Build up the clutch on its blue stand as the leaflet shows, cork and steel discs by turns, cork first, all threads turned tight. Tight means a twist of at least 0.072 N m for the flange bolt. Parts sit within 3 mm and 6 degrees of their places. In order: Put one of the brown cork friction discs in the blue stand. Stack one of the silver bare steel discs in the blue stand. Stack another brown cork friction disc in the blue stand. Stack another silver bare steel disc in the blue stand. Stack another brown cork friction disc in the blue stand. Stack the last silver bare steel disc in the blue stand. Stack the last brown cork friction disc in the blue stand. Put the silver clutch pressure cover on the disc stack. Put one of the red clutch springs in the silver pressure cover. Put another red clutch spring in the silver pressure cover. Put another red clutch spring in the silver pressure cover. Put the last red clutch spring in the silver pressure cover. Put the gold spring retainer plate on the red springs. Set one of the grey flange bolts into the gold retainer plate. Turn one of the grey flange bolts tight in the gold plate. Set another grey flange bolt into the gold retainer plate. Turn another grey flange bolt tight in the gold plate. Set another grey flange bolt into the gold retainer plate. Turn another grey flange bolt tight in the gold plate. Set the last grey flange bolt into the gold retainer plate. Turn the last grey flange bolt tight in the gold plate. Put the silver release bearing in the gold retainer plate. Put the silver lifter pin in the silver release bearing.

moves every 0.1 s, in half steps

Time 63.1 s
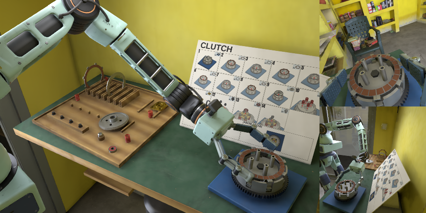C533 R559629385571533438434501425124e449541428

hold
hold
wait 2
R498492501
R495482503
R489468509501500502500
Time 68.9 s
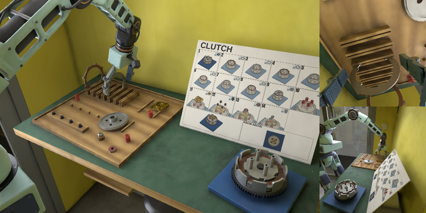C533 R451635506472594520442500418121e452524419

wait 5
R500500500500500500496
hold
hold
hold
hold
R500492500
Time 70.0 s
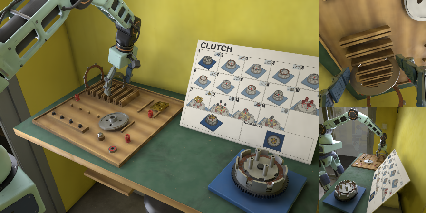C533 R451635506472594520442500418107e452524419

R500480500
R500462500
R503448497
R510444488497500497500
R519448476492500493500
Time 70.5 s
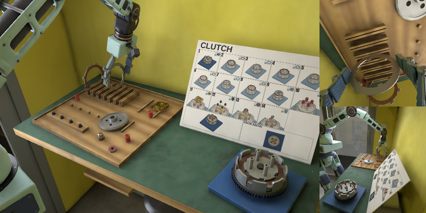C533 R453623504474595519442500418107e450518416

R535462458487502488500
R552474444484504483500
R564486429479504479500
R569494422476504476500
R569498420476506476500
